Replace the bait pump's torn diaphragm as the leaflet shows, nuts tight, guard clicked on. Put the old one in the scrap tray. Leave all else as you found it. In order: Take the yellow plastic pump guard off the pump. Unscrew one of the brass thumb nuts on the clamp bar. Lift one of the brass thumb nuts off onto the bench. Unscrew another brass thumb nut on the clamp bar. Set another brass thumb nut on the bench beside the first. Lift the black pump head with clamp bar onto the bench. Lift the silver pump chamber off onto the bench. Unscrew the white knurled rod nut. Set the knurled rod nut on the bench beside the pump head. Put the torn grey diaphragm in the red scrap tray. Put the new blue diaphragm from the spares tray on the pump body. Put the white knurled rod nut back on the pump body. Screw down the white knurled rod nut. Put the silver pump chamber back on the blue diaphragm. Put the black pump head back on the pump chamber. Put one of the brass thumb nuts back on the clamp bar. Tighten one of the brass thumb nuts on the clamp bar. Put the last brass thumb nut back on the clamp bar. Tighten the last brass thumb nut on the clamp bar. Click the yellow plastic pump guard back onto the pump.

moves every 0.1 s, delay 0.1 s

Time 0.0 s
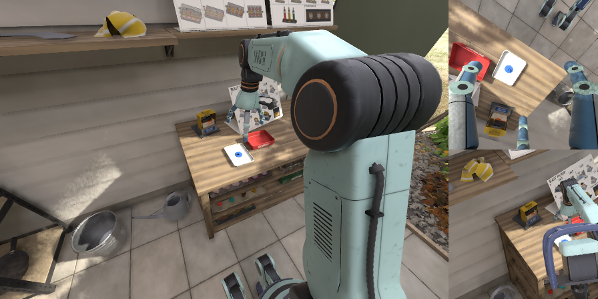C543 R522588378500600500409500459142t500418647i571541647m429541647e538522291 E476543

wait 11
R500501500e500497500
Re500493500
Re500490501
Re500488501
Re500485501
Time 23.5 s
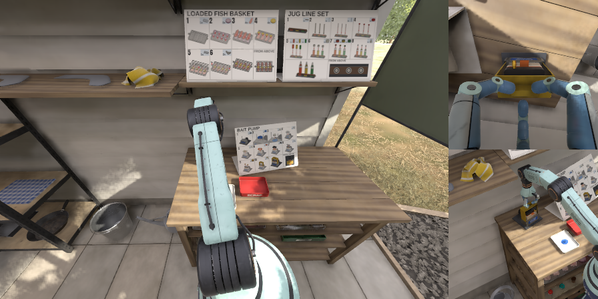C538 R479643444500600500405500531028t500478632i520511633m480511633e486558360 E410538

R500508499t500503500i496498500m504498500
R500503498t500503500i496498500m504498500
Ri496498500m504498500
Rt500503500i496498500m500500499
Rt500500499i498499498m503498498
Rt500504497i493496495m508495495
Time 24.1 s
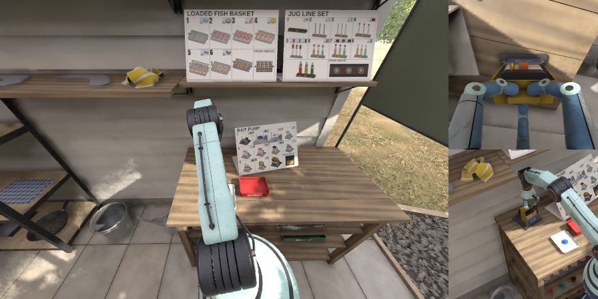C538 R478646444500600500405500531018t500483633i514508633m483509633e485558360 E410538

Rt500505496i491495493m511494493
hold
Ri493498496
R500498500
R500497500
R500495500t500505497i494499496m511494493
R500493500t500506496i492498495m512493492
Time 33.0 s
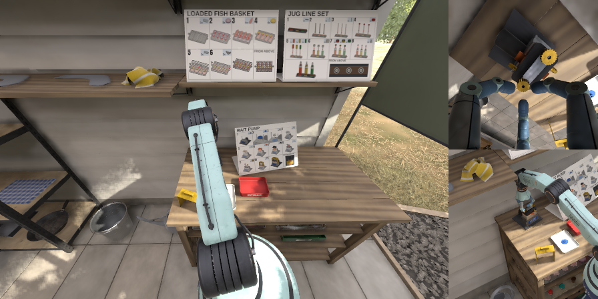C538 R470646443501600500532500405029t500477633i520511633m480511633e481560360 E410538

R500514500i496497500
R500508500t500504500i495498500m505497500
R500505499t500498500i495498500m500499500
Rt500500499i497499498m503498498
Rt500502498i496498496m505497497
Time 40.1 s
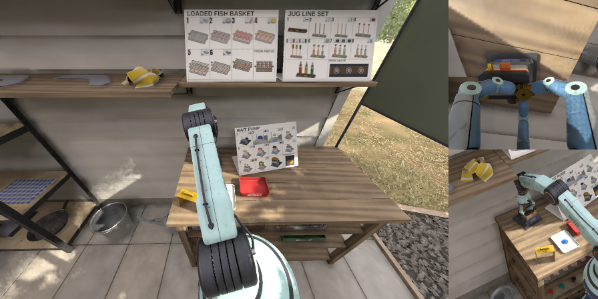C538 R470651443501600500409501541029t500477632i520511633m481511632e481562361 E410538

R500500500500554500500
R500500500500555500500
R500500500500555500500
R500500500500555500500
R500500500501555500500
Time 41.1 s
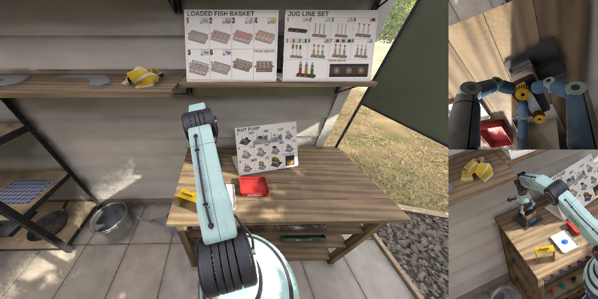C538 R470651443500600500579499562029t500477632i520511633m480511633e481562361 E410538

R500500500500555500500t500505501i495497500m505498500
R500500500500556500500
R500500500500551500500
R500500500500531500500t500499500i495497500m505497500
R500500500500511500500t500502498i496498498m503497498
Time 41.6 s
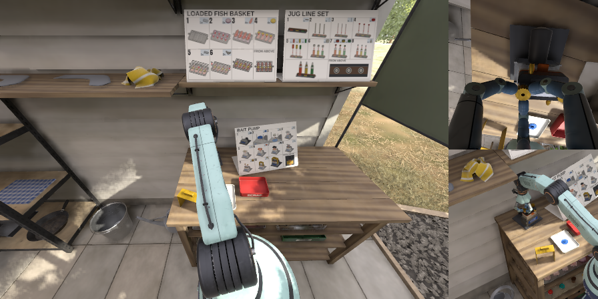C538 R470651443500600500595500470021t500481634i516509633m484510633e481562361 E410538

Rt500507495i490495493m509494493
Rt500512492i485493488m514491488
Ri484492487m515491487
Ri485492489m514491489
R500499500500488500500t500509495i487493491m512492491
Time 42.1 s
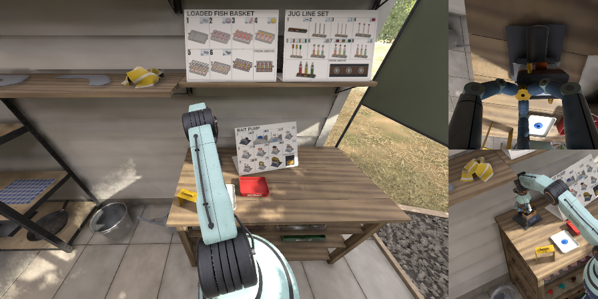C538 R470651443500600500594500466018t500482632i515508632m485509632e481562361 E410538

R500499500500466500500t500508496i488494492m511492492
R500499500500451500500t500507496i489494493m510493493
R500499500500447500500t500506496i490495493m510494493
R500499500500446500500
R500499499500445500500t500506497i491495494m509495494
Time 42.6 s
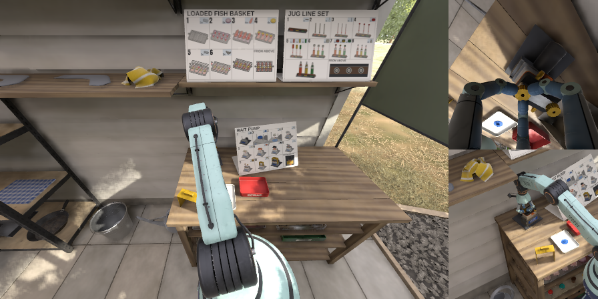C538 R470651443500600500592500539018t500482632i515508632m485508632e481562361 E410538

R500499499500445500500
R500499499500445500500
R500499499500446500500
R501499500500446501500
R501499500500444501500
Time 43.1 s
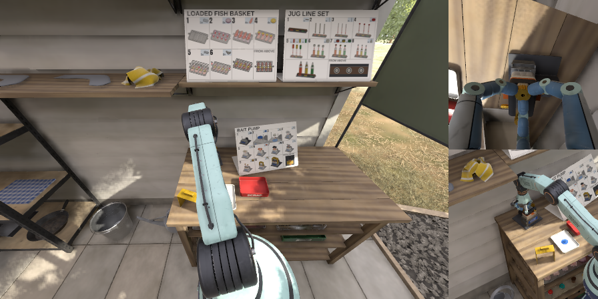C538 R470651443501600500514500599019t500482632i515508632m485509632e481562360 E410538

R501499500500445500500
R501499500500446499500
R501500500500446500500
R501499500500445500500
R501499500500445500500
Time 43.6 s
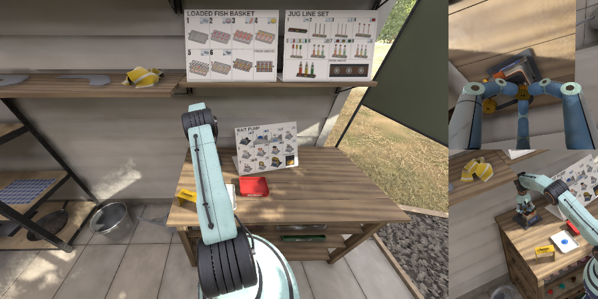C538 R470651443500600500422500562019t500482632i515508632m485509632e481562361 E410538

R501500500500446500500
R501500500500446500500t500505497i492495494m508495494
R501499500500445500500
R501499501500446500500
R501500501500445500500
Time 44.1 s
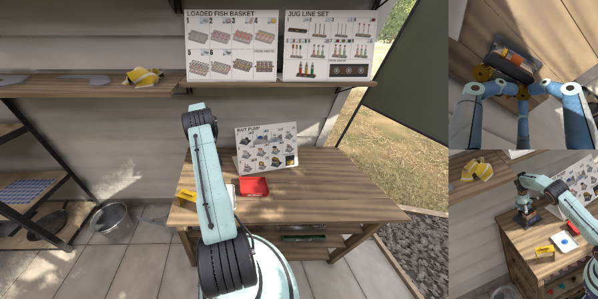C538 R470651443500600500406500466019t500482632i515508632m485509632e481561360 E410538

R500500500500445500500
R500499500500445500500t500502499i496497498m504497498
R500499501500444500500t500500501i500500501m501500500
R500500501500470500500t500498500i502501500m498501500
R500500500500513500500t500496500i504502500m497502500
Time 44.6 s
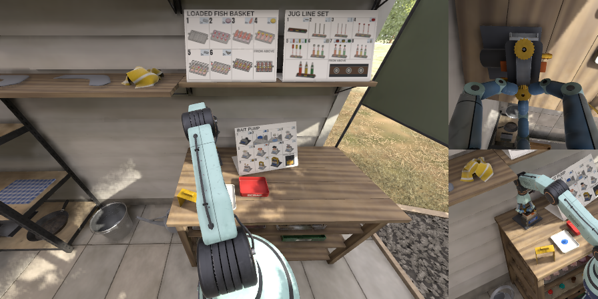C538 R470651443500600500477501403021t500481633i516509633m484509633e481561361 E410538

R500500500500544500500i503501499
R500500500500554500500
R500500500500555500500i501501500
R500500500500555500500i501501500
R500500500500555500500m499500500
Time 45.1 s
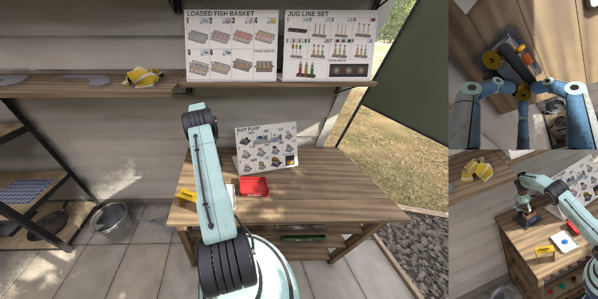C538 R470651443500600500413501451028t500478632i519511633m481511633e481561361 E410538

R500501500500554500500
R500501500500555500500
R500500500500554500500
R500499500500554500500
R500500500500554500500
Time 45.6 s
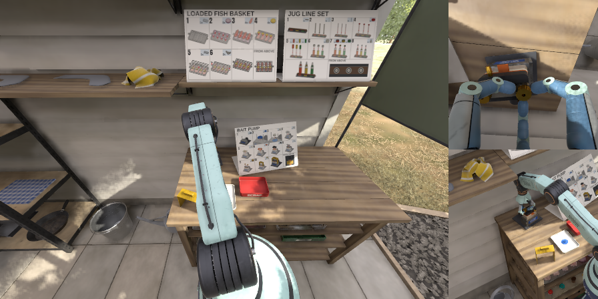C538 R470651443501600500413500549029t500478632i520511633m480511633e481561361 E410538

R500500500500555500500
R500500500500554500500
R500500500500556500500
R500500500500555500500
R500500500500554500500
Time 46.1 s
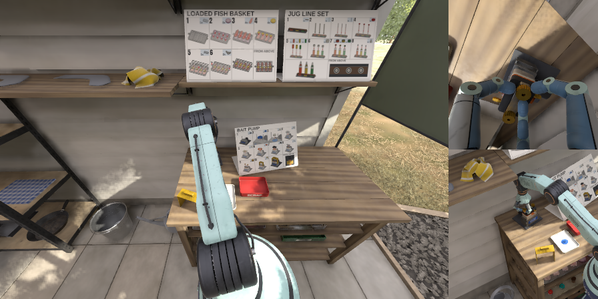C538 R470651443501600500499500600029t500478632i520511633m480511633e481562361 E410538

R500500500500554500500
R500500500501555500500
R500500500501555500500
R500500500500555500500
R500500500500555500500
